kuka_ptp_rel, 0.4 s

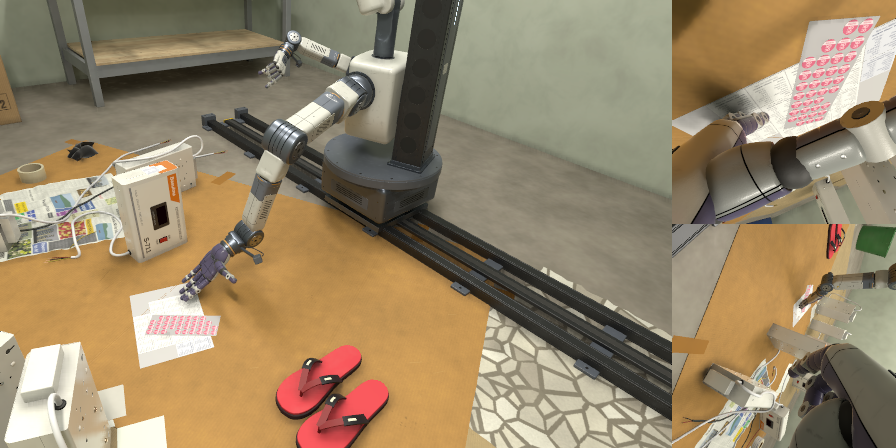R joints 69 40 -52 79 113 -76 -134, 641 -133 389, 63 55 -54, -75 63 -23, 72, tips 15 -12 123, 15 105 124, 6 44 74, -10 40 66, -22 39 59. L joints 27 85 -100 80 -18 -55 -7, 255 815 116, 35 91 23, -20 -17 96, 96, tips 123 -4 33, 24 -136 105, 0 -154 101, -18 -145 97, -39 -123 85. Torso joints 18. Base. Camera -522 1522 962, 35 -76 -55, -89 -46 7

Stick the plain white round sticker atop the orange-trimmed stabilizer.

R: GRIP(71.5)
L: PTP_REL {A1 -0.11, A2 -0.89, A3 0.35, A4 -3.86, A5 -0.61, A6 2.67, A7 0.96}
L: SET_middle({middle_x 13.7, middle_y 4.9, middle_z 6.3})
